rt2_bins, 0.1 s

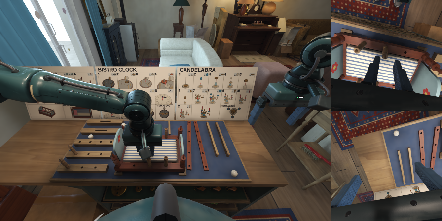R 401 -331 265, 0 -1 -100, 2 100 -1, 110. L 360 66 150, 0 0 -100, 0 100 0, 28. Base. Head 0 41. Camera 113 0 560, 75 0 -66, 0 -100 0

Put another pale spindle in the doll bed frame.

0 128 128 128 128 128 128 0 131 143 138 128 128 128 191 128 128 128 128 128
